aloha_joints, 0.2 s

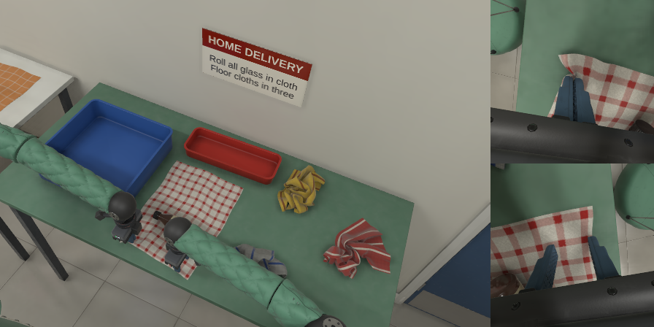R joints 75 43 -95 125 71 -84 -9, 578 -100 875, 0 0 -100, -100 -3 0, 42. L joints 84 42 -107 126 73 -76 4, 568 102 864, 0 0 -100, 99 14 0, 2. Torso joints 718. Camera 115 -472 2140, 58 24 -78, 47 -88 8
[1.462, 0.738, -1.867, 2.193, 1.271, -1.320, 0.074, 0.02, 1.301, 0.759, -1.656, 2.180, 1.244, -1.459, -0.154, 0.39, 0.718]

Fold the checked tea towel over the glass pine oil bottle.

[1.460, 0.738, -1.868, 2.192, 1.268, -1.319, 0.073, 0.03, 1.295, 0.757, -1.659, 2.177, 1.236, -1.455, -0.155, 0.39, 0.717]
